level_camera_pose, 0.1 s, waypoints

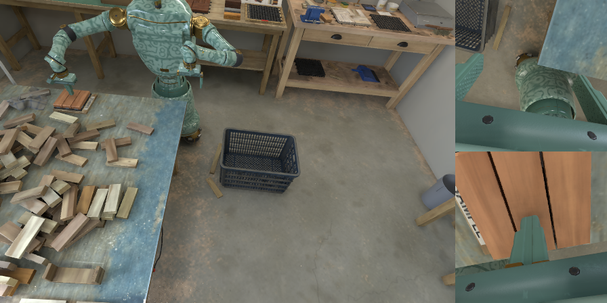R -818 988 1156, 0 100 0, -100 0 4, 0. L -129 876 1167, 0 100 0, -100 0 2, 110. Base. Camera 1788, 7 78 62, 100 -10 0
R295747539500600500400500504000 L468719542500600500400500502110 B500500500

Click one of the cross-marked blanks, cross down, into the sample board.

R295749535500600500400500505000 L468719542500600499400500502110
